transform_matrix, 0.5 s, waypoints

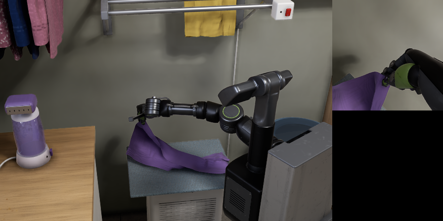R 708 -17 219, 24 -11 -96, 90 -35 26, 0, tips 14 46 112, 25 55 111, 8 55 116, -12 48 55, -26 46 51. Camera -578 814 1149, 70 -52 -50, -60 -80 -1
matrix: 0.362 0.901 0.240 0.708 0.932 -0.345 -0.109 -0.017 -0.015 0.263 -0.965 0.219; gripper: 0.000; thumb: 0.014 0.046 0.112; index: 0.025 0.055 0.111; middle: 0.008 0.055 0.116; ring: -0.012 0.048 0.055; little: -0.026 0.046 0.051

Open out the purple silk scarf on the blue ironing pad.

matrix: 0.346 0.902 0.258 0.724 0.938 -0.332 -0.097 -0.022 -0.002 0.275 -0.961 0.198; thumb: 0.024 0.084 0.088; index: 0.021 0.038 0.103; middle: 0.003 0.032 0.102; ring: -0.012 0.047 0.055
